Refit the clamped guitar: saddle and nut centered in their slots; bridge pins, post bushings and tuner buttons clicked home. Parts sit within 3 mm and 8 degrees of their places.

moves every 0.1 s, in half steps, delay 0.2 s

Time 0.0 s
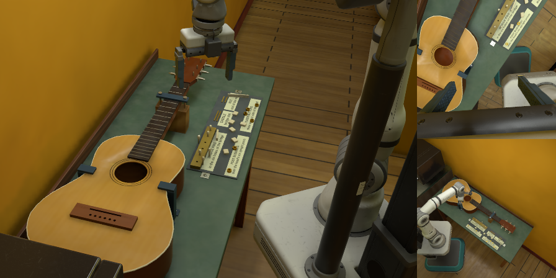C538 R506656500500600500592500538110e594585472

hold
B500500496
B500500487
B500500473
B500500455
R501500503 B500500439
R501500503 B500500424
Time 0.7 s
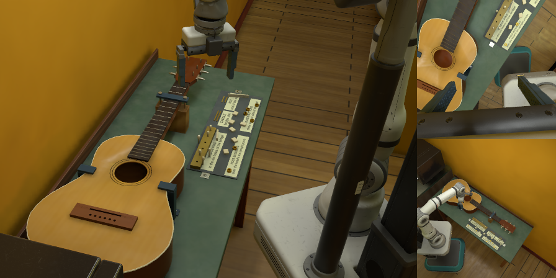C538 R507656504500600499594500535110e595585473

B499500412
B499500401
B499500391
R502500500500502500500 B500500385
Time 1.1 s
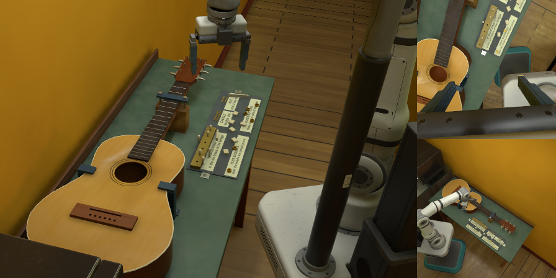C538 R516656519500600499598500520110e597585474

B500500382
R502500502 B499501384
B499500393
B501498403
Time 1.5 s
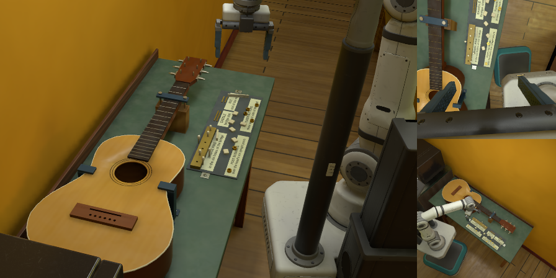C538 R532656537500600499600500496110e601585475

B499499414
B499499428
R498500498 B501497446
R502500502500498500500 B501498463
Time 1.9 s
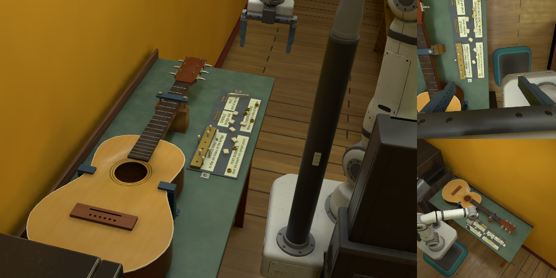C538 R547656548500600499598500478110e604585475

B504498479
B511497488
R502500502 B520498495
B529499501
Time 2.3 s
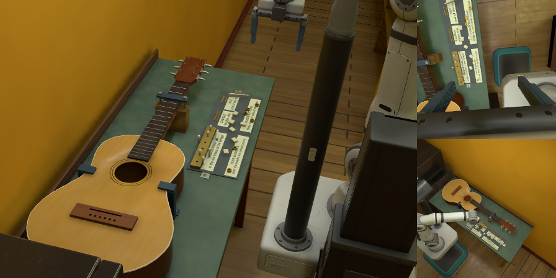C538 R554656553500600500596500473110e606585477

B537499506
B544500509
B550500511
B553501512
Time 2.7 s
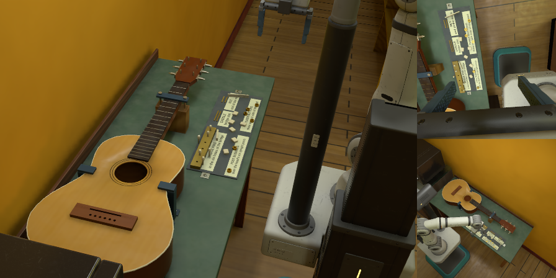C538 R558656568500600500596500472110e610585491

B554501514
B552502515
B549502515
B544503514
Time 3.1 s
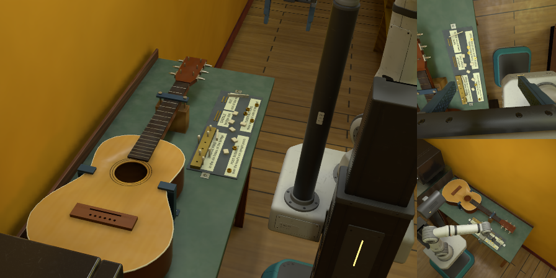C538 R564656589500600499596500473110e616585512

B537503512
B529503509
B519503506
hold
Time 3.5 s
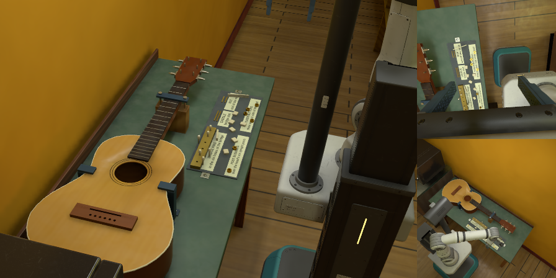C538 R566656602500600499597500475110e620585526

B502504506
B500504513
B500504525
B499504537
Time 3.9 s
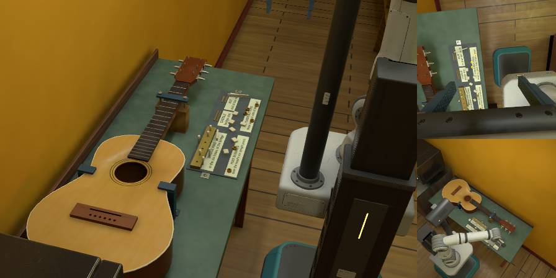C538 R566656603500600500597500476110e621585529

R498500498 B499504550
R498500498 B500504561
B500504573
B500504582
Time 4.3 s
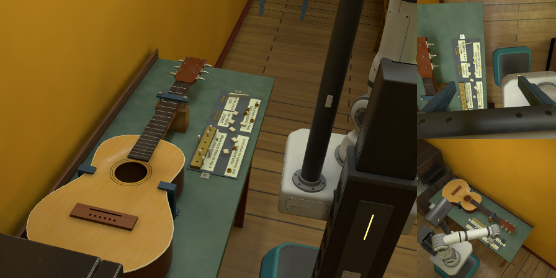C538 R558656598500600499599500485110e619585528

R500498498 B500504592
R498500498 B501505600
B501505607
B500505612
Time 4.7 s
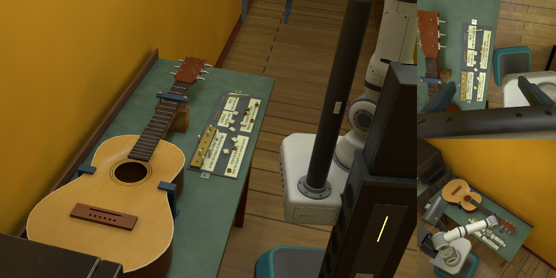C538 R543656586500600499600500502110e616585528

R500498498 B502506616
R494502501500498500500 B502505616
R500500500 B499503616
B500506616
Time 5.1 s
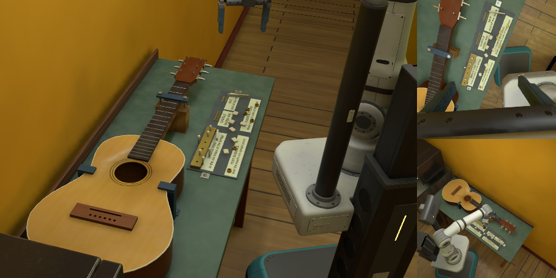C538 R526657566501600499596499526110e612585527

B501507612
B498503604
B500505602
B502507595
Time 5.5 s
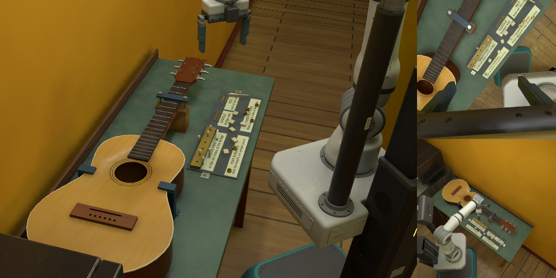C538 R518656540500600500587500550110e609585524

R488508503 B499502582
B499502578
B501505569
B500503558
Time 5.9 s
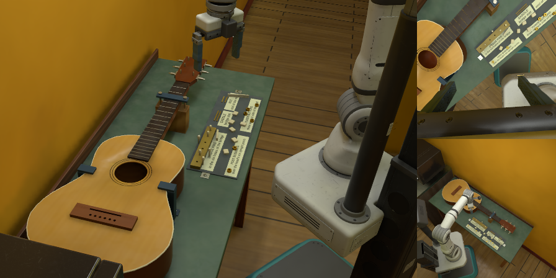C538 R514655519499600500575501566110e605585521

B499502549
R504496502 B500503538
B499503527
R503500503500502500500
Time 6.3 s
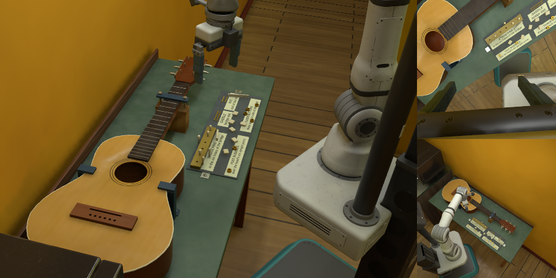C538 R511656507500600500567500574110e604585520

hold
hold
R497500502
hold
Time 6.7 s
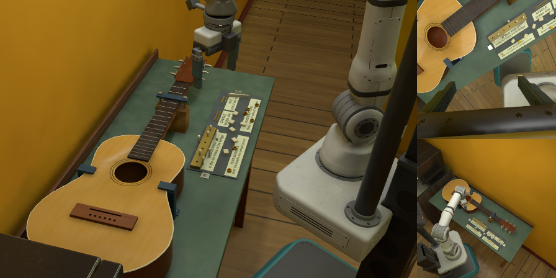C538 R511656505500600500566500575110e603585520

hold
hold
hold
R504508515500498500460 B500500500
R506520531500494500460
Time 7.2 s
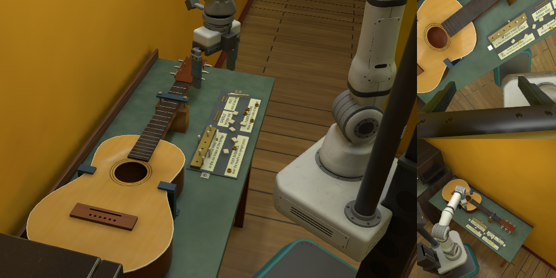C538 R511656506500600500566500575110e603585519

R513536558500490500460
R518548578500486500460
R523556589500484500460
R521558593500482500460
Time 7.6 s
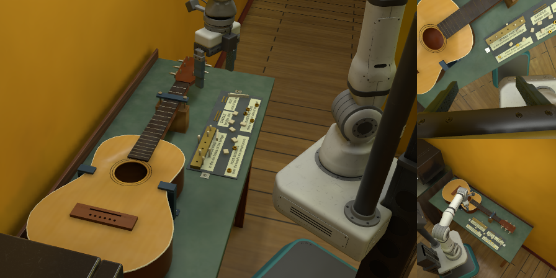C538 R513661514500600500562500578093e605585520

R522558592501482502460
R522558592501484502460
R522558592503484500460
R521558593502484499461
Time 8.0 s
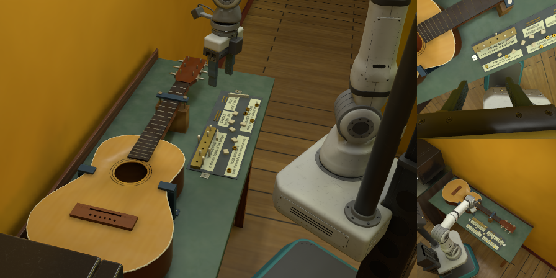C538 R518673533500600499552501585057e606585521

R521558593502482499500
R522558595502482499500
R520558596503482500500
R522558595503484500500
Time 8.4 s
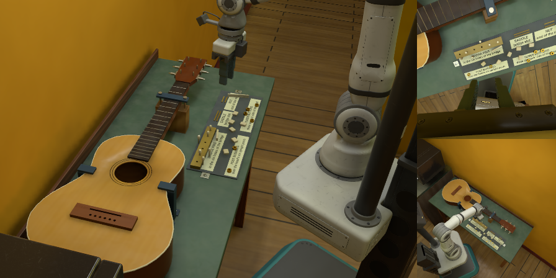C538 R522685552500600499542501591021e600586523

R521558593503484500500
R521558593502482499500
R519558595500482500500
R520558596500484500500
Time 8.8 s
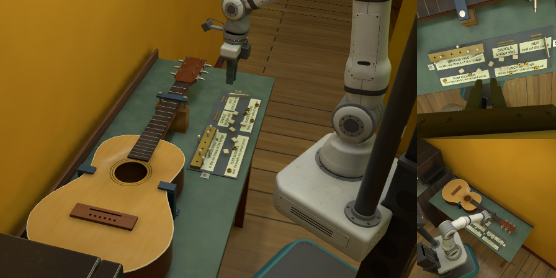C538 R527697571500600499531501595014e592587531

R520558596503484500500
R521558593503482500500
R521558593503482500500
R521558593502484499500
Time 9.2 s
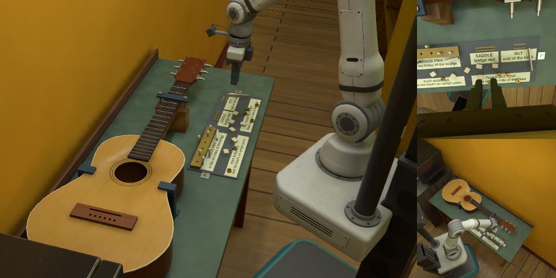C538 R531709590500600499519501598014e584591543

R521558593502484499500
R520554589500484500500
R515542570501488502500
R509528547503492500500
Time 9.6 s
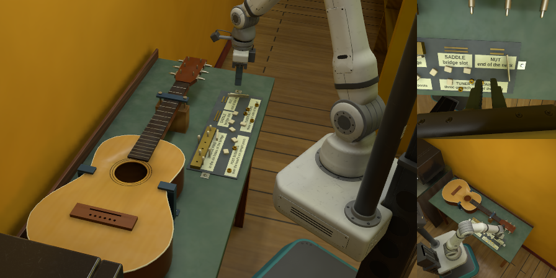C538 R535721609500600499508501600014e578598559

R505512522
hold
R500500500500500500500
hold
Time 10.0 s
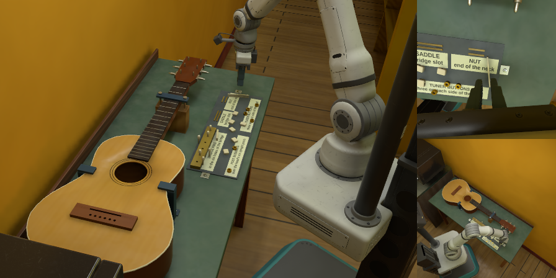C538 R537726617500600500502500600014e577601564

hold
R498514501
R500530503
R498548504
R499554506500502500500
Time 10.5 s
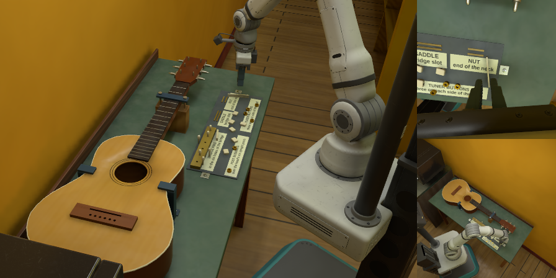C538 R537728617500600500502500600014e575602565

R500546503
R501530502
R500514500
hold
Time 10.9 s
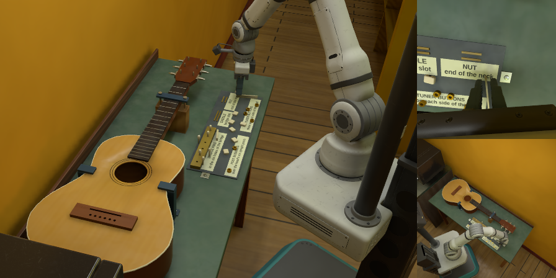C538 R537738618500600500503500600014e572607570

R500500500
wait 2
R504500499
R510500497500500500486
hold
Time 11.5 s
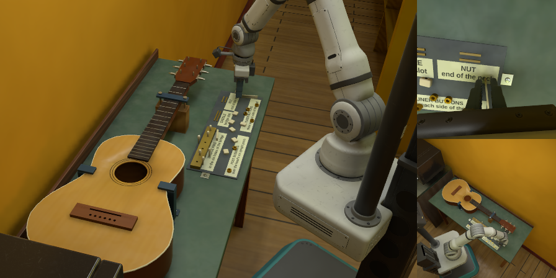C538 R537739618500600500503500600014e572607571

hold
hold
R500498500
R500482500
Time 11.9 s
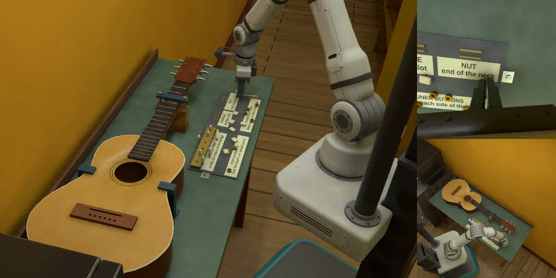C538 R538739618500600500503500600002e572606570

R497466492
R481458464500502500500
R465462431
R453466409500502500500
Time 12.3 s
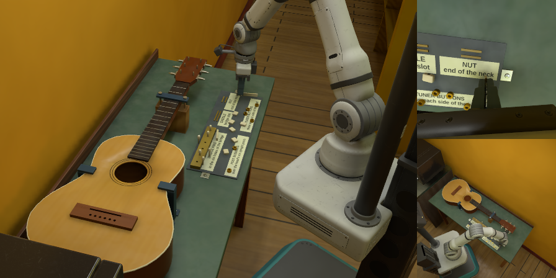C538 R538734617500600500503500600002e574603566

R451468403500504500500
R453470402
R452472401497504500500
R452472401
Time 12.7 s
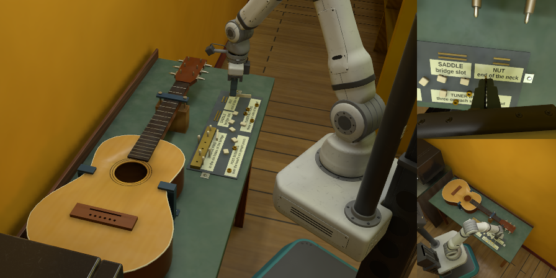C538 R529727599500600500506500600002e573598553

R450472402498504501500
R450470402498504501500
R450470402
R450470402498504501500
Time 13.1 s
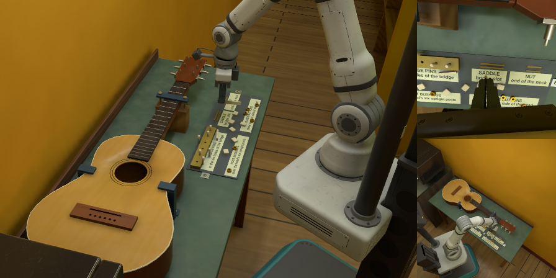C538 R519722579500600500508500600002e573594542

R450472402
R450472402500504500500
R450472402499504498500
R450470402
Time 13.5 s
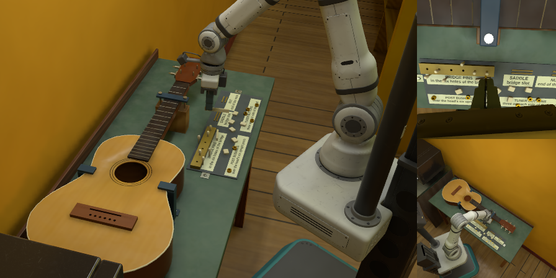C538 R509716558500600500511500599002e572593533

R451470403498502501500
R450470402498504501500
R450474402
R449480400497504500500
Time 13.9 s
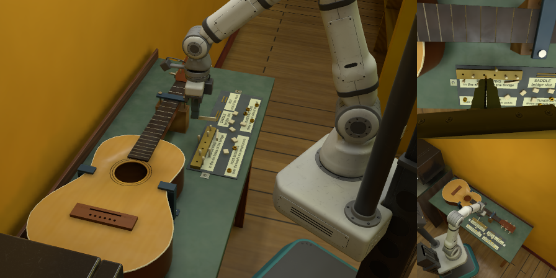C538 R499710538500600500513500599002e571593526

R449486400498504501500
R449492400498504501500
R450498399
R449500400500504500500
